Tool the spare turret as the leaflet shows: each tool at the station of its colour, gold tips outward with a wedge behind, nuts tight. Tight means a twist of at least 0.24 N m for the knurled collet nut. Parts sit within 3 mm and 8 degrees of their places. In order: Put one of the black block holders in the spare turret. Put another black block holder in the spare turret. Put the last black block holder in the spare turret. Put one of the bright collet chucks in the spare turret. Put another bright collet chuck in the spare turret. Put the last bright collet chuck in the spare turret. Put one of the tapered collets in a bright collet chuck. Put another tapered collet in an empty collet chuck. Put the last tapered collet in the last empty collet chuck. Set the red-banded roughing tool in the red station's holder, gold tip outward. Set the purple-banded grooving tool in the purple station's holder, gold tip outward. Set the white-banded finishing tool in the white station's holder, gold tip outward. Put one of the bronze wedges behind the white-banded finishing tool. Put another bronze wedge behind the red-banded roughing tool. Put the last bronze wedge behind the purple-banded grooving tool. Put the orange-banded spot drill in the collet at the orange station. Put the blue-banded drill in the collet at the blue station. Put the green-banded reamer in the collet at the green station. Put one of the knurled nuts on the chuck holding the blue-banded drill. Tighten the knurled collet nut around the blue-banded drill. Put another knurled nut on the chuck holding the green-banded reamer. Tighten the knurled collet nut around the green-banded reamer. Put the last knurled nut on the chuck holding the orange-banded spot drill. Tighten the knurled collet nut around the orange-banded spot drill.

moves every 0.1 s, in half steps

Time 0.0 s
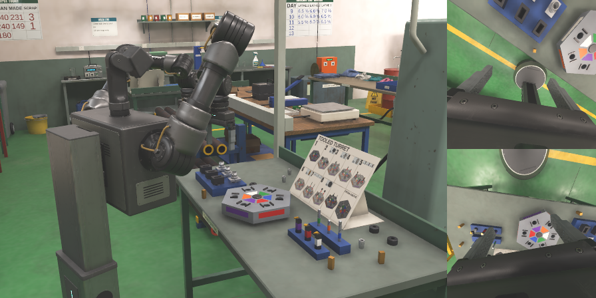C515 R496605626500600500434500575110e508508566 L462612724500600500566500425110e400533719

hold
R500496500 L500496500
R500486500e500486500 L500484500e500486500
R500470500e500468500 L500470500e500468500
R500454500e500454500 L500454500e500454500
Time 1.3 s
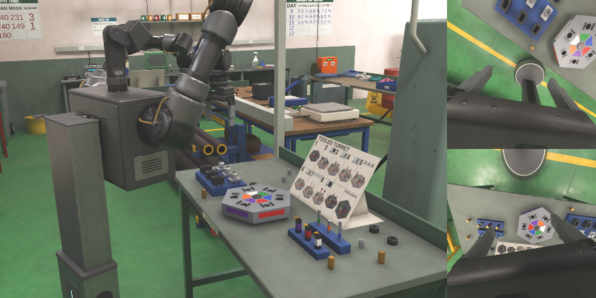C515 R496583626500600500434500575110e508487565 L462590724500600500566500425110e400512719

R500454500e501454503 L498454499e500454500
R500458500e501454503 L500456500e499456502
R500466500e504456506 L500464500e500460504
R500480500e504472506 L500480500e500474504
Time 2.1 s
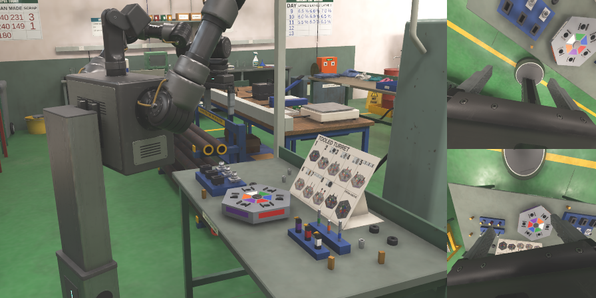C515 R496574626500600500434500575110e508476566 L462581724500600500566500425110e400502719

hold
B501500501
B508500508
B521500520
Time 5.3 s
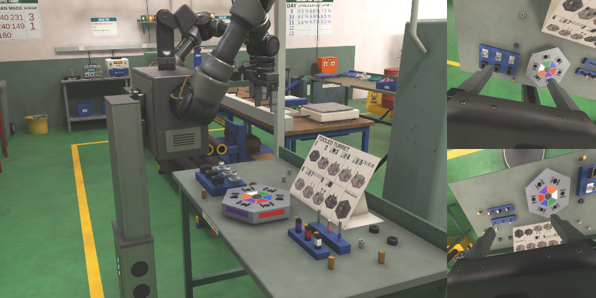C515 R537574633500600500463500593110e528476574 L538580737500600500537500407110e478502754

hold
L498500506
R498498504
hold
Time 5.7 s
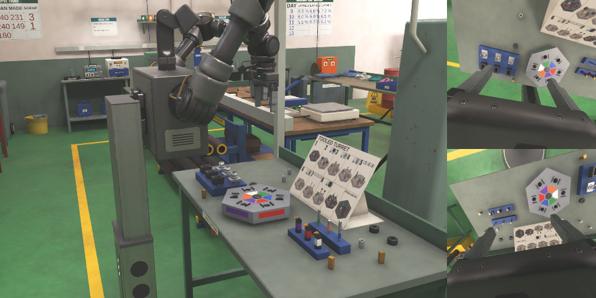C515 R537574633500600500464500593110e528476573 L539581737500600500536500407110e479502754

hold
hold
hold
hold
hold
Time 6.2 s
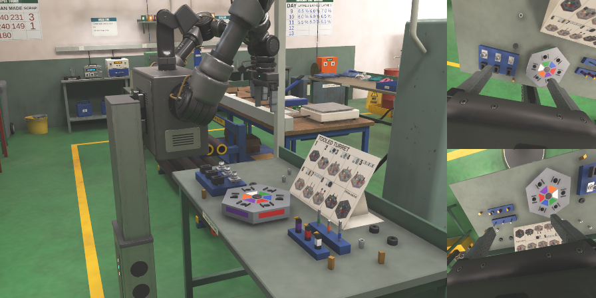C515 R537574633500600500464500593110e528476573 L539581737500600500536500407110e479502754

R510512487500512500460e523512488 L485516509500500500460
R523526468500524500460e546530474 L469536517500500500460
R540546448500542500460e572550455 L451562527500500500460
R551556437500552500500e568554449 L442578534500502500464
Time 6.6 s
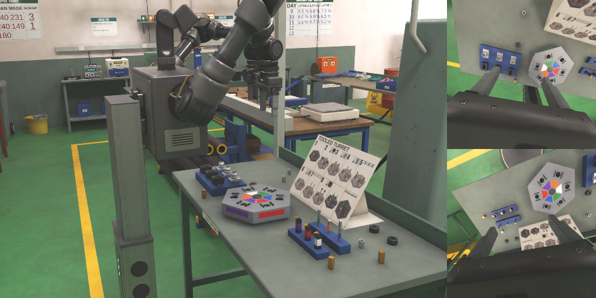C515 R541578628500600500477500597095e535481568 L534586740500600500536500407077e476505759

R560566428500560500460e569562441 L433588538
R559566425500562500464e564566438 L430588541
R557566424498562499500e558566438 L428588541
R557566424498560499500e552574435 L426588540
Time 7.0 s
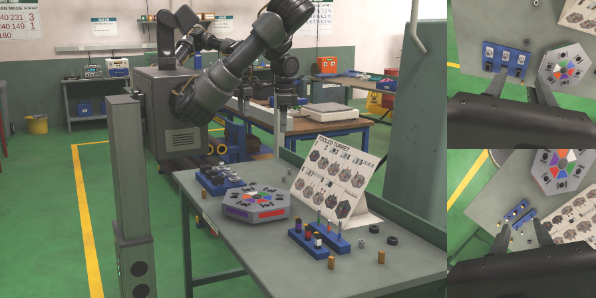C515 R552591614499600500518500598044e548494556 L521604748500600500536500407056e467515771

R558566423499562497500e551586428 L426590540
R560566423501562498500e544590425 L428590541500502500500e445572550
R560566423500562500500e533582429 L428590541e442582549
R561568424500562500500e524584434 L428590541
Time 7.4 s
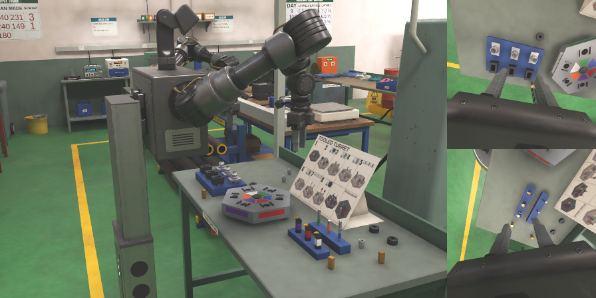C515 R562602601500600501552500585044e556510542 L508619754500600500535500406056e456529781

R559566425498562499500e516580437 L428590541e435580535
R559566425499562497500e508572440 L428590541e433582530
R560566423499562497500e501560448 L428588541e429580523
R559566425501562498500 L428588541500502500500e427578516
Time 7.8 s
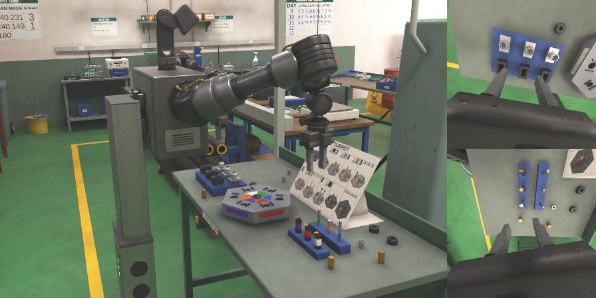C515 R575617585500600500585500553044e559525530 L493639763500600500535500406056e443545787

R559566425500562500500 L428590541e425576511
R557562429500560500500e498564460 L433588538e430566506
R552556435498554499500e499560467 L444584532e447556501
R544548445499544497500 L460574522e469542497
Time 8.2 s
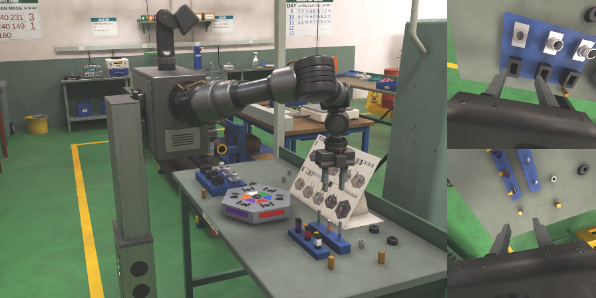C515 R586630571499600500599501515044e558536522 L480656771500600500534500406056e430558789

R532534462499532497500 L477558512
R522522475501522498500 L491540505
R510510487 L499520502
R504504495 L500508500
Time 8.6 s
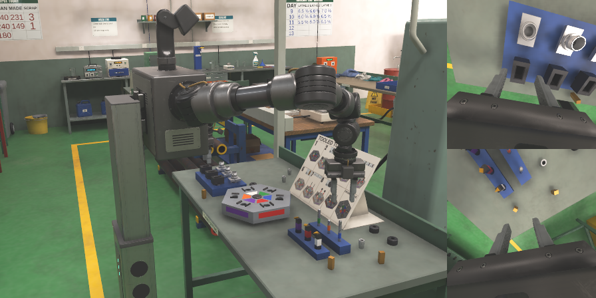C515 R591635565500600500600500498044e557540520 L477665772500600500534500406056e429562788

hold
hold
hold
hold
L493514501
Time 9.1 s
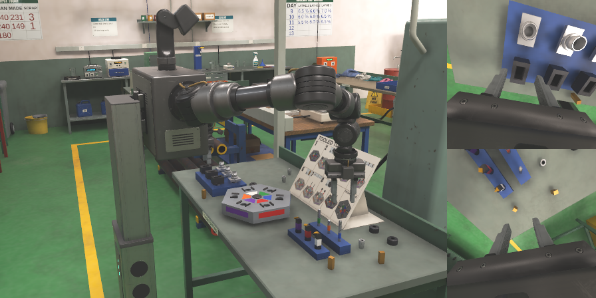C515 R591635565500600500600500498044e557541520 L477665772500600500534500406056e429562788

L488528502500498500500
L488538502e498520499
L495536502e505522498
L499532502e509516500
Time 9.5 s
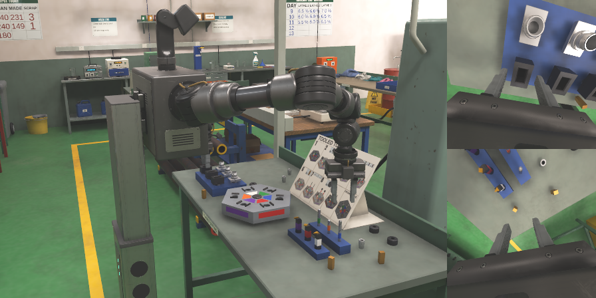C515 R591635565500600500600500498044e557540520 L475672772500600500535500406056e429565788

L500526500e509512500
L500516500
hold
L500500500
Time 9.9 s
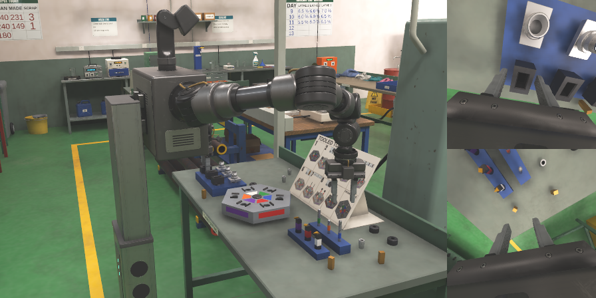C515 R591635565500600500600500498044e557541520 L475675773500600500535500406056e430567788

hold
hold
L500500500500500500460
L500500500500500500460
L500500500500500500460
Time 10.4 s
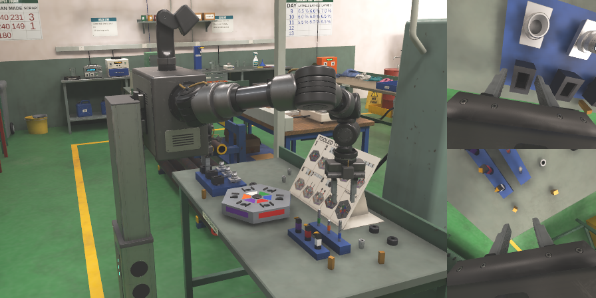C515 R591635565500600500600500498044e557541520 L475675773500600500535500406052e430567788

L500500500500500500460
L500500500500500500463
hold
L500488500
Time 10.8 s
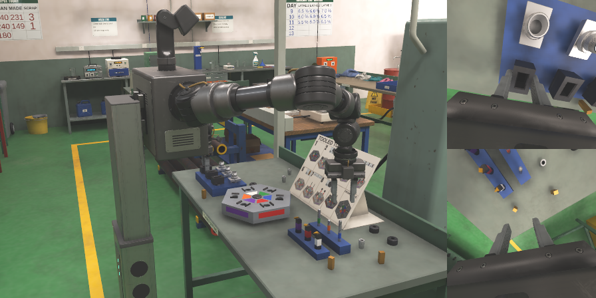C515 R591635565500600500600500498044e557541520 L475675773500600500535500406036e430567788

L500470500
L501450498
L501438498
L503426493500504500500
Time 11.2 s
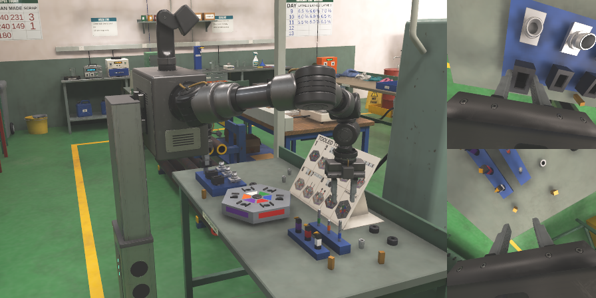C515 R591635565500600500600500498044e557541520 L475666773500600500535500406036e427564788

L509420484502508501500
L525424463500522500500
L545436437500538500500
L558454416500550500500e591480502
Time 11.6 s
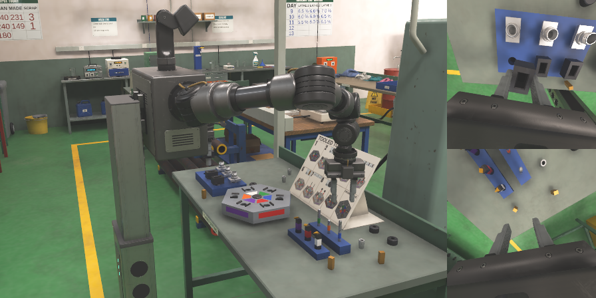C515 R591635565500600500600500498044e557541520 L481653764500600500518500402036e429560789

L566472404500558500500e615484496
Re501498503 L568484399500560500500e632486488
L566494398500562500500e639492476
L565494400500560500500
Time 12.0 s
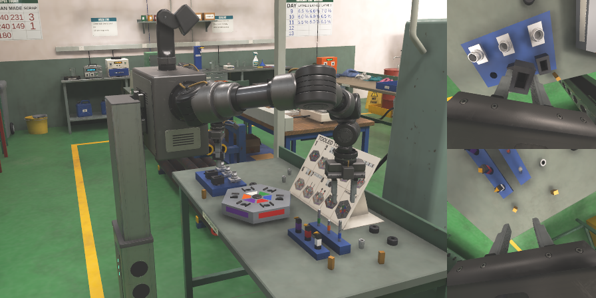C515 R591635565500600500600500498044e558540520 L494651745500600501477501403036e453558786

L565496402500560500500
L565496400500560500500
L566496398500560500500e634486434
L568494399500560500500e629474423
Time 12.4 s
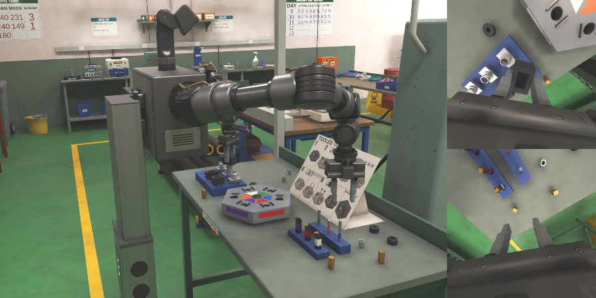C515 R591635565500600500600500498044e557540520 L506651726500600501441501419036e480557776

L567494402500560500500e616474420
Re500498500 L565496400500560500500e605490415
Re500500500 L565498402500558500500e592498414
L558504412500554500500e578502421
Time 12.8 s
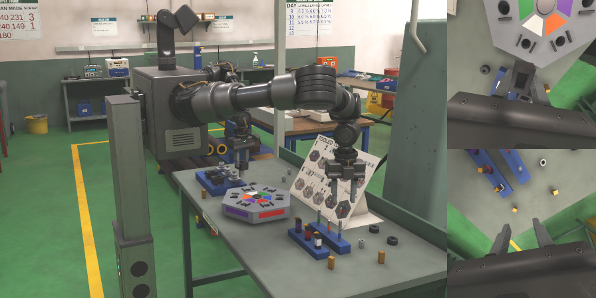C515 R591635565500600500600500498044e557540520 L518651709500600501416500445036e501555760

Re501498503 L550516426498546499500e562514429
L533526449498532499500e539520451
L516530474500516500500
L505520493
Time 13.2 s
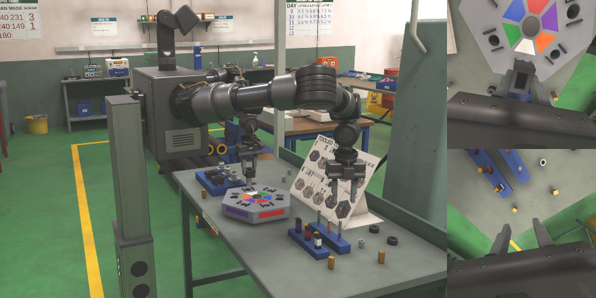C515 R591635564500600500600500498044e557540520 L526656698500600501406500467036e510558749

hold
L497500501
hold
hold
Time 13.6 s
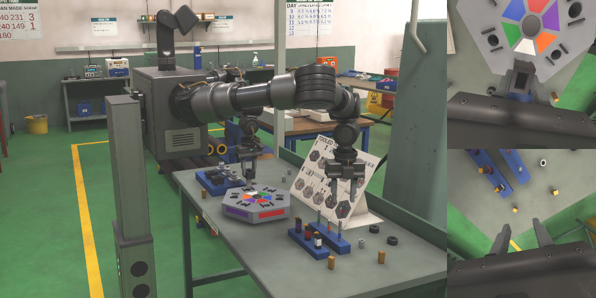C515 R591635565500600500600500498044e557540520 L525657698500600501406500466036e511560749

L497510503
L492524508498498499500
L491536507
L494538504
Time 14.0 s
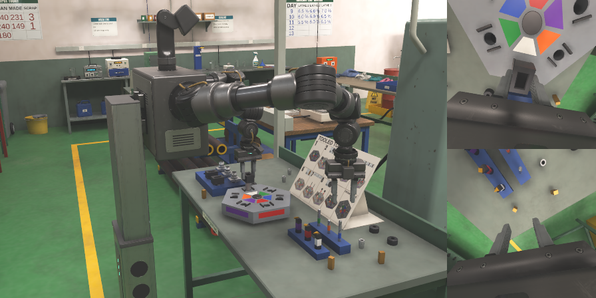C515 R591635565500600500600500498044e557540520 L524663699500600500406500466036e510563750

L497540501
L498540499
L501534498
L500526500
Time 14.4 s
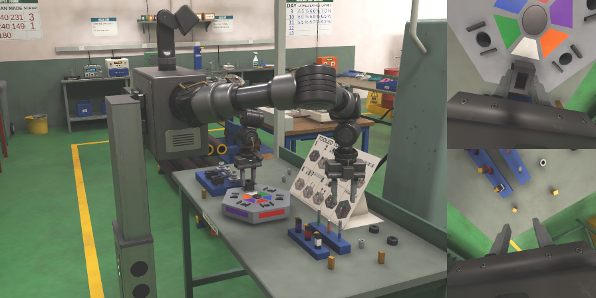C515 R591635565500600500600500498044e557540520 L524671699500600500406500466036e509570749

L498514499
hold
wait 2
L500502500500500500521
hold
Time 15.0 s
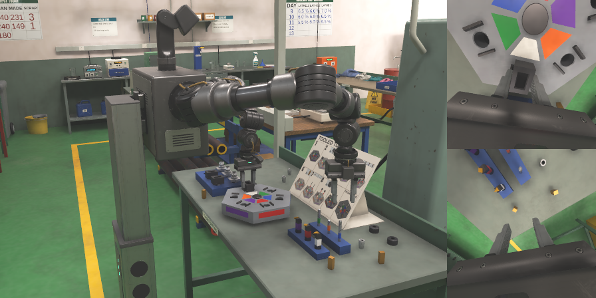C515 R591635565500600500600500498044e557540520 L524672699500600500406500466036e509572749

hold
hold
hold
hold
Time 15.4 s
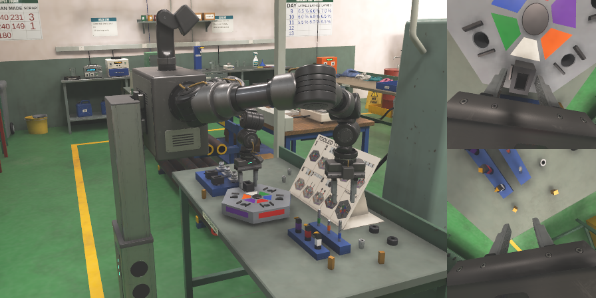C515 R591635565500600500600500498044e557540520 L524672699500600500406500466057e509572749

L498496499
L497478501
L496458505500502500500
L484444521500516500500e489450521
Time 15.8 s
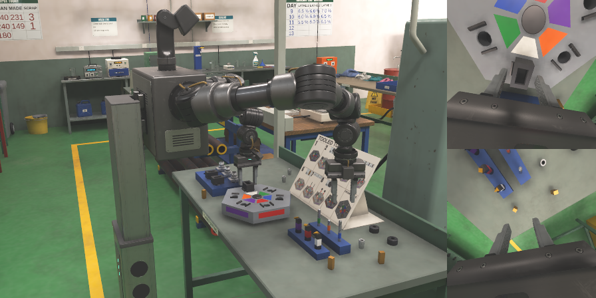C515 R591635565500600500600500498044e557540520 L524668699500600500406500466057e509569750

L467442540500534500500e472446540
Re502504501 L448456565500554500500e451454562
L436476581500568500500e432470577
L429492589499576502500
